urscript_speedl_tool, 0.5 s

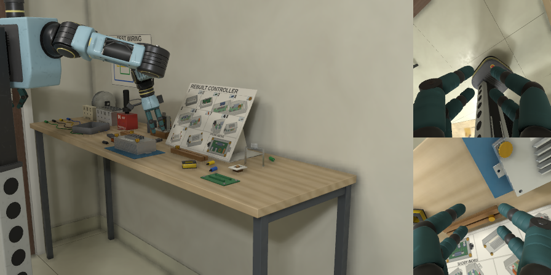R -201 346 1801, 24 97 4, -20 0 98, 43, tips 19 -30 131, 19 30 131, -19 30 131, -19 -30 131. L -853 280 2025, 0 100 0, 100 0 9, 21, tips 18 19 131, 19 -19 131, -19 -19 131, -19 19 131. Base. Camera 461, 0 21 98, 100 1 0

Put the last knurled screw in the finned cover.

speedl(in_tool([-0.065, -0.007, 0.016, 0.29, 0.19, -1.62]), a=5) # right
rq_move(156) # right
set_thumb([0.000, 0.000, 0.000]) # right
set_index([0.000, 0.000, 0.000]) # right
set_middle([0.000, 0.000, 0.000]) # right
set_ring([0.000, 0.000, 0.000]) # right
speedl(in_tool([0.000, 0.000, 0.000, 0.00, 0.00, 0.00]), a=5) # left
rq_move(206) # left
set_thumb([0.000, 0.000, 0.000]) # left
set_index([0.000, 0.000, 0.000]) # left
set_middle([0.000, 0.000, 0.000]) # left
set_ring([0.000, 0.000, 0.000]) # left
set_base([0.000, 0.000, 0.000])
